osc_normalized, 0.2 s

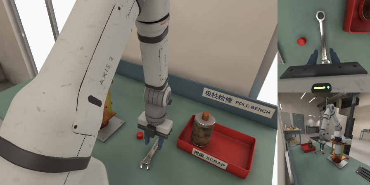R 358 301 43, -1 0 -100, 69 -72 0, 40. Base. Camera 162 -135 594, 25 79 -56, 95 -30 0

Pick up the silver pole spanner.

[0.001, 0.000, -0.065, 0.000, 0.000, 0.000, 0.27, 0.000, 0.000, 0.000]
